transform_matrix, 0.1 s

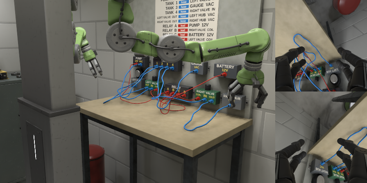R 484 -470 134, 23 19 -96, -64 77 0, 81, tips 18 -49 147, 18 49 147, -18 49 147, -18 -49 147. L 405 416 165, 34 -24 -91, 59 81 1, 81, tips 19 48 146, 18 -49 147, -18 -49 147, -18 49 147. Base. Camera -514 -889 395, 68 70 -21, 72 -69 0
right matrix: -0.736 -0.637 0.228 0.484 -0.608 0.771 0.188 -0.470 -0.296 0.000 -0.955 0.134; gripper: 0.081; thumb: 0.018 -0.049 0.147; index: 0.018 0.049 0.147; middle: -0.018 0.049 0.147; ring: -0.018 -0.049 0.147
left matrix: -0.737 0.587 0.335 0.405 0.538 0.810 -0.236 0.416 -0.410 0.006 -0.912 0.165; gripper: 0.081; thumb: 0.019 0.048 0.146; index: 0.018 -0.049 0.147; middle: -0.018 -0.049 0.147; ring: -0.018 0.049 0.147
base: 0.000 0.000 0.000

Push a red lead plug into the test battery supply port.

done
